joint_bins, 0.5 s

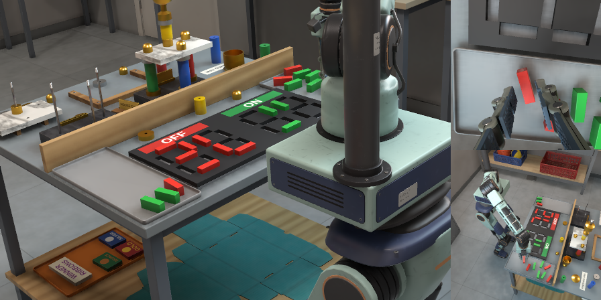R joints 64 60 32 73 -34 57 -138, 454 -440 59, 0 0 -100, 93 37 0, 30. Torso joints 374. Base. Camera -713 952 750, 68 -59 -43, -68 -73 -8

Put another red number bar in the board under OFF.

126 134 125 126 126 123 128 17 128 128 128 128
